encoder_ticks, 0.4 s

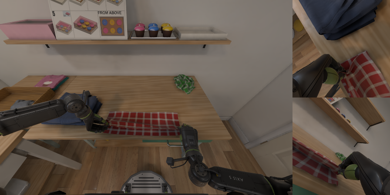R joints 11 57 -75 136 -57 -81 96, 361 -195 901, 68 -5 -73, 73 -5 68, 0, tips 14 48 124, 23 52 126, 3 49 126, -13 47 121, -28 49 109. L joints 78 69 -96 116 86 -68 143, 391 236 903, 7 -74 -67, 9 -67 74, 0, tips 16 -45 123, 23 -52 126, 5 -47 126, -12 -47 122, -28 -49 109. Torso joints 457. Base. Head 0 46. Camera 102 1 1428, 70 0 -72, 0 -100 0
2178,2694,1194,3594,1401,1126,3139,0,14,48,124,23,52,126,3,49,126,-13,47,121,-28,49,109,2936,2831,953,3366,3027,1269,3673,0,16,-45,123,23,-52,126,5,-47,126,-12,-47,122,-28,-49,109,457,0,0,2048,2049,2569

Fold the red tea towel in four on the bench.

2177,2694,1193,3591,1397,1130,3142,0,19,80,106,18,29,115,5,38,119,-13,47,121,-28,49,109,2936,2832,952,3373,3018,1267,3677,0,20,-73,107,18,-30,116,5,-37,120,-12,-48,122,-28,-49,109,457,0,0,2048,2049,2569
